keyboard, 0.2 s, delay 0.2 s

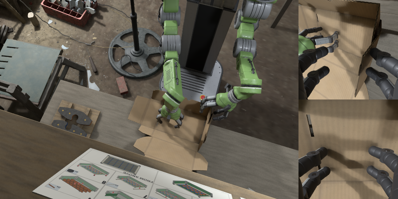R 81 1381 451, -2 99 -10, 95 -1 -31, 64, tips 18 -40 147, 18 40 147, -18 40 146, -18 -40 146. L 259 1250 452, -53 84 -13, 83 48 -29, 65, tips 18 42 147, 18 -40 146, -18 -40 146, -18 39 146. Base. Camera 1400, -1 92 38, 100 2 0

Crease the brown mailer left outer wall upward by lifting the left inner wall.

R> z7 L> r10 w3 k1 q1 x2 thumb 1 -1 0
